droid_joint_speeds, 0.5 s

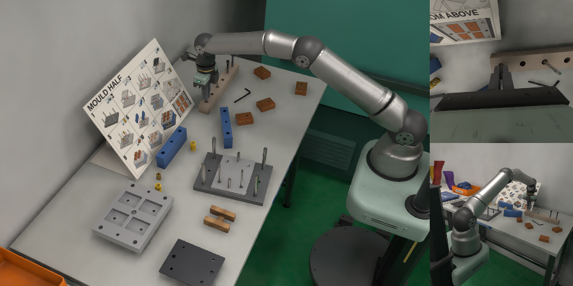R joints -1 57 -7 53 6 71 -4, 730 -19 932, 0 0 -100, 0 -100 0, 5. Torso joints 509. Base. Camera 158 1128 1991, 30 -63 -72, -91 -42 0

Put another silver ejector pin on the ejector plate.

[-0.04, -0.16, 0.00, 0.01, -0.02, 0.15, 0.04, 1.00, 0.000, 0.000, 0.000, 0.000]
